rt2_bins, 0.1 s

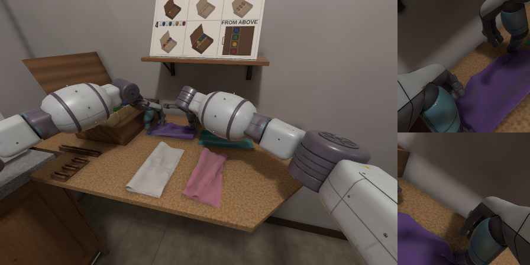R 974 160 931, 24 -2 -97, 97 -7 25, 30, tips 21 33 153, 30 83 155, 6 83 154. L 923 361 920, 1 1 -100, -96 26 -1, 76, tips 22 -7 152, 30 -105 154, 6 -101 154. Base. Head 10 32. Camera 247 15 1327, 84 14 -52, 17 -99 0

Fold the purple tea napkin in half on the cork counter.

0 129 128 128 128 128 128 191 128 128 128 128 128 128 128 128 128 128 128 128 128 128 128 107 128 126 128 128 130 128 128 129 128 128 128 128 128 128
